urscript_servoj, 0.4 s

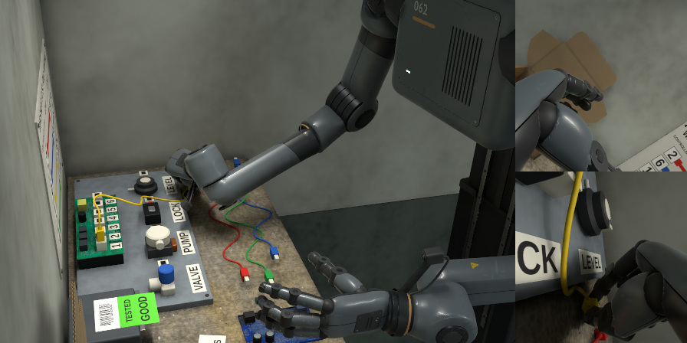R joints -3 21 -13 80 -38 -90 65, 393 -491 23, -46 -46 -76, 52 -83 19, 0, tips 20 35 124, 24 58 125, 6 44 66, -13 40 59. L joints -30 30 -26 119 19 16 84, 446 138 218, 47 -88 8, -88 -47 -4, 96, tips 17 13 122, 29 -106 123, 6 -107 125, -18 -107 121. Torso joints 791. Base. Camera 788 773 788, -36 -80 -49, -92 40 2
servoj([-0.0611, 0.3648, -0.2200, 1.3894, -0.6620, -1.5751, 1.1329]) # right
rq_move(255) # right
set_thumb([0.020, 0.035, 0.124]) # right
set_index([0.024, 0.058, 0.125]) # right
set_middle([0.006, 0.044, 0.066]) # right
set_ring([-0.013, 0.040, 0.059]) # right
servoj([-0.5170, 0.5158, -0.4557, 2.0799, 0.3393, 0.2760, 1.4629]) # left
rq_move(0) # left
set_thumb([0.017, 0.013, 0.122]) # left
set_index([0.029, -0.106, 0.123]) # left
set_middle([0.006, -0.107, 0.125]) # left
set_ring([-0.018, -0.107, 0.121]) # left
set_torso([0.791])
set_base([0.000, 0.000, 0.0000])

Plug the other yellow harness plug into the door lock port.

servoj([-0.1630, 0.4114, -0.1454, 1.6630, -0.5005, -1.4979, 0.9981]) # right
set_thumb([0.026, 0.065, 0.110]) # right
set_index([0.022, 0.030, 0.110]) # right
set_middle([0.006, 0.044, 0.067]) # right
set_ring([-0.013, 0.040, 0.060]) # right
servoj([-0.5172, 0.5164, -0.4547, 2.0814, 0.3397, 0.2748, 1.4637]) # left
set_base([0.000, 0.000, -0.0003])
